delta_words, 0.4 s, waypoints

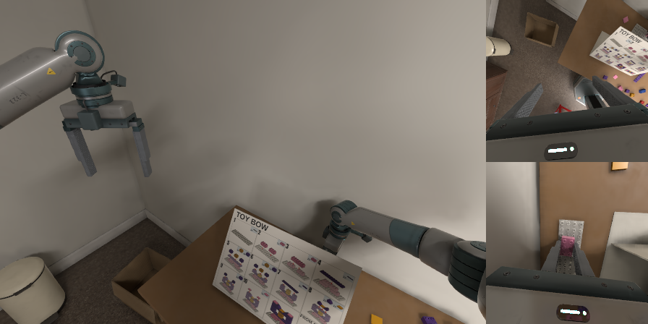R 334 770 546, 0 100 1, -64 0 -77, 30. L -303 289 456, 0 100 0, 100 0 -2, 128. Base. Camera 1568, 0 50 86, 100 0 0

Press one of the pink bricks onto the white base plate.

R right 2 down 2 near 10 ccw 4 close 30 L right 1 tipaway 0 B500500500
